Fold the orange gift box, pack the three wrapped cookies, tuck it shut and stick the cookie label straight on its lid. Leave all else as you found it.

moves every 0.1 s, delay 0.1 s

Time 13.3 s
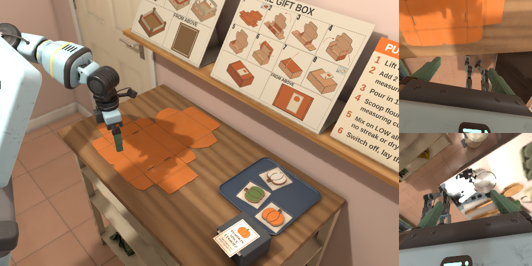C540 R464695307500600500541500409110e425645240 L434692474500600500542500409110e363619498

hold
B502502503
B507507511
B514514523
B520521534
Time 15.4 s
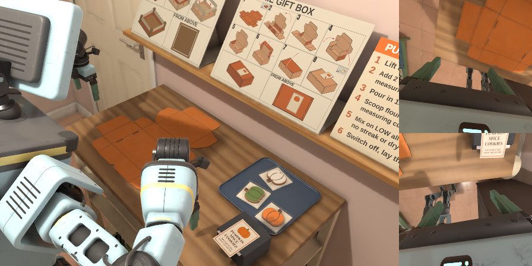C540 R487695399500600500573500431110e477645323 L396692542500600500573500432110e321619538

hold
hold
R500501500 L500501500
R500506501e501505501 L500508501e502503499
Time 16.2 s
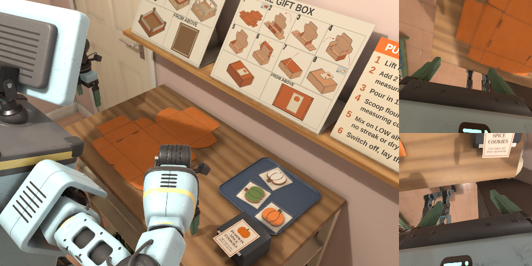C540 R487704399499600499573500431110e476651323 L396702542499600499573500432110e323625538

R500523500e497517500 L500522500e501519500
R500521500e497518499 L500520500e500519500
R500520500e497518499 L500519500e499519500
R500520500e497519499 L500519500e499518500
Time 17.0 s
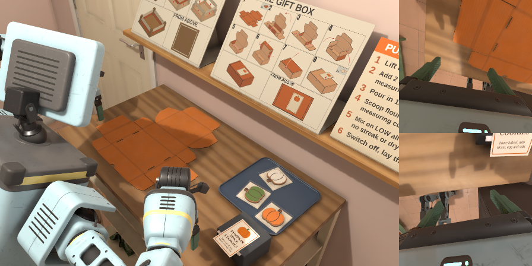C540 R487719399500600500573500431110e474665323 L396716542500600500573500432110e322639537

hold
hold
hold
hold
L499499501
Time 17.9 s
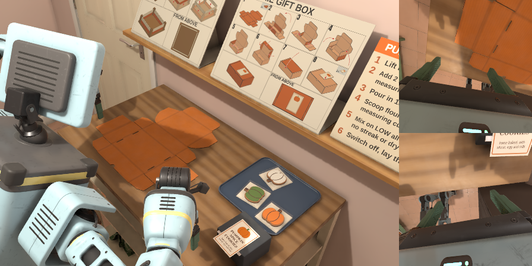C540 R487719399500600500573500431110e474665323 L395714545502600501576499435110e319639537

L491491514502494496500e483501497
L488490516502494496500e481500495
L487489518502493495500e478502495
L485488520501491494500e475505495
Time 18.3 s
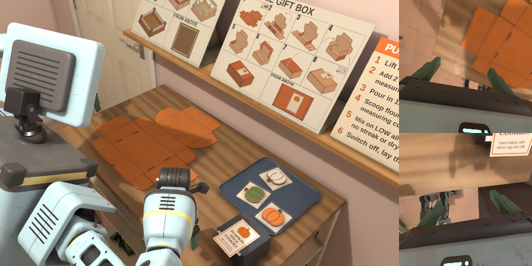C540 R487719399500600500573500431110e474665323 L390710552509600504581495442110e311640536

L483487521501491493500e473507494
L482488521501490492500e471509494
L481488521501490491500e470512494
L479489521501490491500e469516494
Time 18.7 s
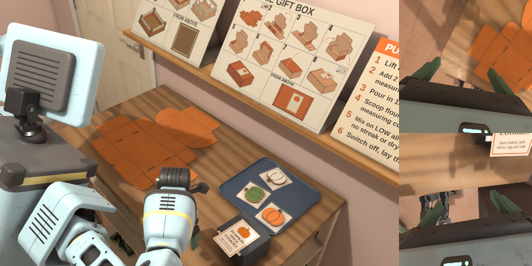C540 R487719399500600500573500431110e474665323 L382704561520598507588485454110e298644533

L479491521500489490500e469519494
L480492520499489490500e471522495
L481494518499490489500e472526495
R500500500 L482497516498491488500e474529496
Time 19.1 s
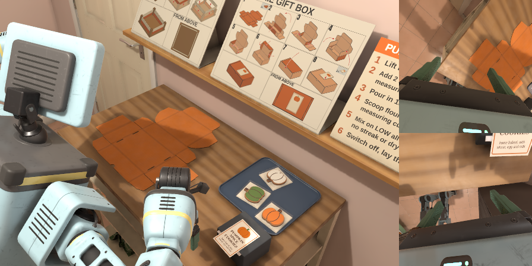C540 R487719399500600500573500431110e474665323 L374701569534594510590471469110e285654531

L485499515497491488500e477531497
L489502514497492488500e481535499
L494504512496494487500e484540501
L500505510495495487500e490540504
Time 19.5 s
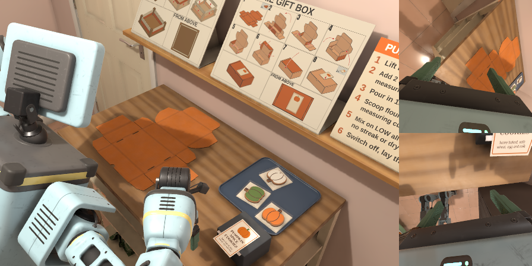C540 R487719399500600500573500431110e474665323 L369701575550586510586452481110e276670530

L505506508495496487500e496539506
L511507506495498487500e500541508
L519505503495499487500
L526504500495501488500e512537513
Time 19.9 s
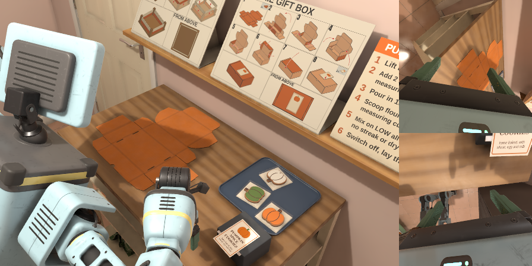C540 R487719399500600500573500431110e474665323 L374704578566575506575435488110e276686534

L531503498496503489500e519539515
L537499495496504489500e525534517
L542496491496505490500e528527517
L546492487498507491500e533523518
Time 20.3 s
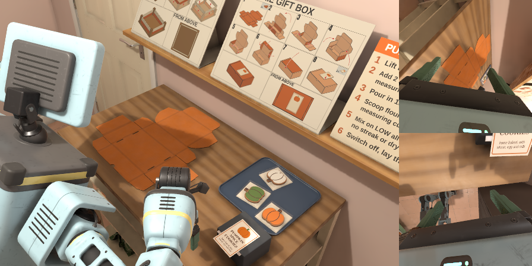C540 R487719399500600500573500431110e474665323 L389704575577564497563423489110e287701541

L548488483499509492500e537518518
L548487480500509493500e539512517
L548487476501510495500e540506516
L546489473502511498500e540501515
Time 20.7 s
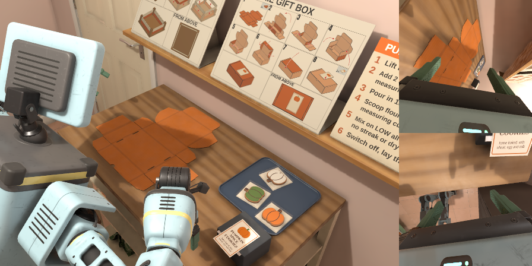C540 R487719399500600500573500431110e474665323 L410698566581556486553418481110e304707548

L542491471503512501500e541494514
L536497471504513504500e537491511
L530504471505513507500e534487509
L523511475506513509500e529485507
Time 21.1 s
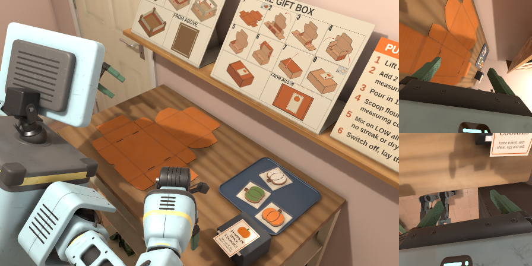C540 R487719399500600500573500431110e474665323 L427698552572563473554424464110e321703553

L515515479507512511500e524484505
L508517484507512512500e522482504
L503518488507511513500e519483503
L499518491506510513500e516484502
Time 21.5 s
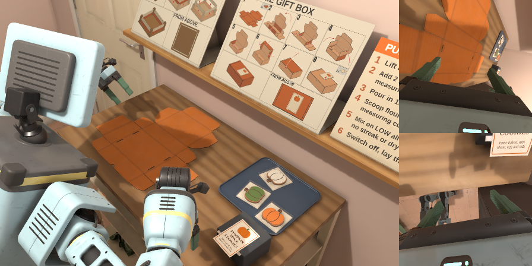C540 R487719399500600500573500431110e474665323 L431705546554578469558439447110e330696555

L497516494506508512500e512485501
L495514496505508511500e511487500
L494513497505507511500e510487500
L494511498505506510500e509488500
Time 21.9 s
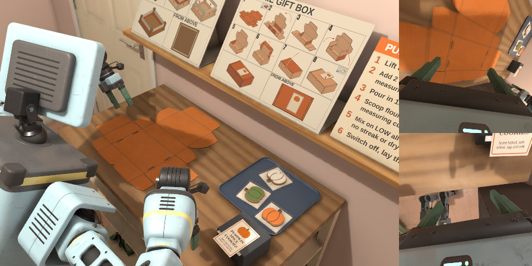C540 R487719399500600500573500431110e474665323 L429711544539587470561451437110e335690555

L494510500504505508500e508490500
L494507501503505507500e505491499
L495506500503504506500e504492499
L496504500502503505500e505494500
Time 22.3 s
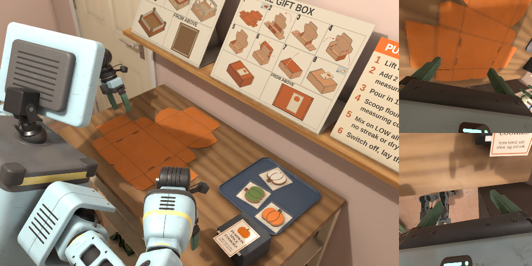C540 R487719399500600500573500431110e474664323 L426714544527592473560462430110e338686555

L497504501501502504500e504496500
L498501501501501503500
hold
L499503500
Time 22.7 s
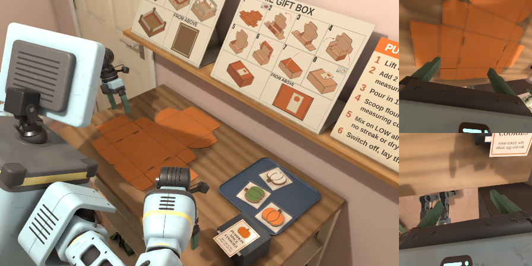C540 R487719399500600500573500431110e474665323 L425715544522594474561466429110e339684555

hold
hold
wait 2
R498500503501501501500
R496501506503503503500
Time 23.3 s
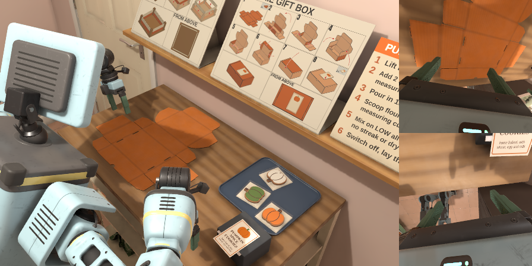C540 R487719400499600500572501431110e474665323 L425715544522594474561465429110e339684555

R493501510505505505500
R491500514507507508500
R488499519509509510500
R485498523510512512500e506510501
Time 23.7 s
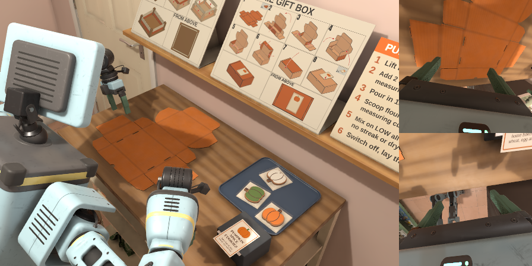C540 R483719406489599511564516425110e476667323 L425715544522594474561465429110e339684555

R483496526511514515500e507512502
R482492530512515518500e507512501
R480488533513516521500e507513502
R480483535512518524500e509515504
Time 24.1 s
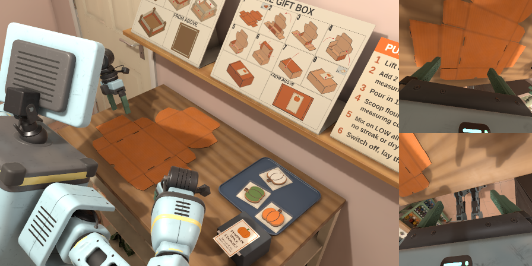C540 R475716418469590532539542418110e479673325 L425715544522594474561465429110e339684555

R480477537511520527500e510516505
R481472538510521531500e510516506
R483466539509521535500e511516507
R487460538508521539500e511516509
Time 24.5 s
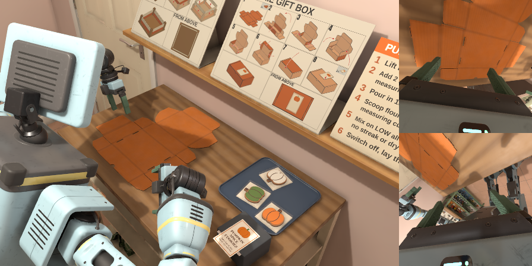C540 R467704435448564556489560421110e484680328 L425715544522594474561465429110e339684555

R493455538505520542500
R498452537502519546500
R504450536500518550500
R511449534498516553500
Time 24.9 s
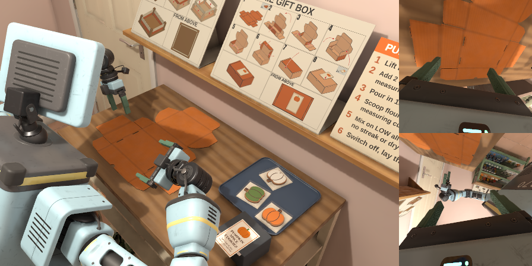C540 R465684450438522575433535434110e490687334 L425715544522594474561466429110e339684555

R518451533495514555500e514514518
R524456533492511557500e515511521
R529462534490508559500e515508524
R532470535488505560500e515509526
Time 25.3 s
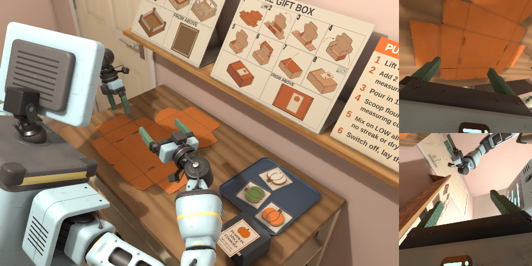C540 R475665465450483585424462448110e496692343 L425715544522594474561466429110e339685555

R535479536486504561500e514507527
R535489537484502561500e513506528
R532498538483500561500e512503529
R528508540481500561500
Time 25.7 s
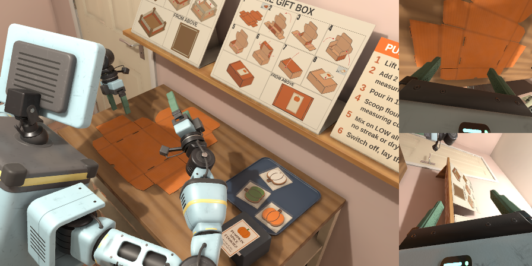C540 R489659481476470592486407466110e502694355 L425715544522594474561466429110e339685555

R523518540480500559500
R516526539479500557500
R509532537477500556500e508495529
R502537533476501553500e506488530
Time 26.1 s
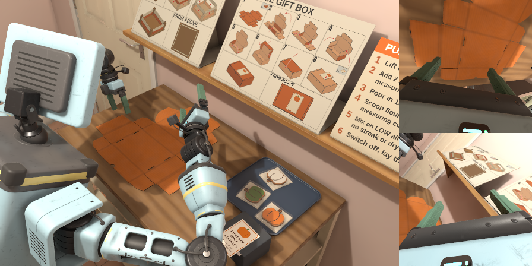C540 R496669498494490599565424496110e506694368 L425715544522594474561466429110e339685555

R497541528474504550500e505489528
R493543522473506547500e504491526
R491543515472508543500e502488527
R488541509472510539500e501485525
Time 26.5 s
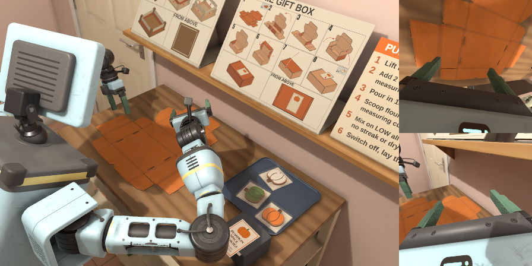C540 R494687508497527596599487507110e508689380 L425715544522594474561466429110e339684555

R484539502472511535500e500485524
R482537497472512531500e500488521
R480531493473512527500e499488521
R479528489473512524500e498487521
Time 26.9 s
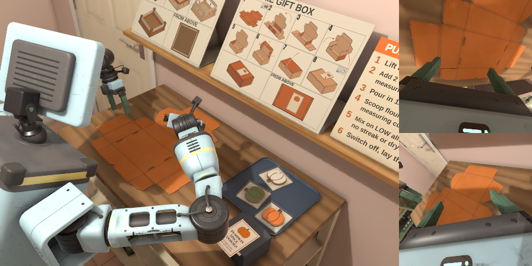C540 R486703507492562578593533484110e508684389 L425715544522594474561466429110e339685555

R480522486474512520500e498485518
R481519484476511517500e498488516
R482515483477511514500e497489515 Le501499500
R484511483479510512500e497488513 Le499499500
